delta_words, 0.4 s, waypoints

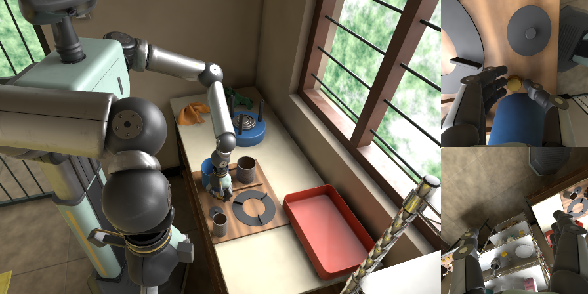R -93 505 207, 0 100 0, 12 0 99, 126, tips 0 -75 145, 23 74 147, 0 74 147, -23 74 147. L 4 1050 815, -1 100 0, -100 -1 1, 28, tips 0 25 145, 23 -21 147, 0 -21 147, -23 -21 147. Base. Camera 1089, 0 68 73, 100 -1 0

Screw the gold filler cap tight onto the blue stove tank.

R right 0 tipaway 0 L down 8 near 1 tipaway 0 close 24t500487497i500509498m500509498r500509498 B500500500
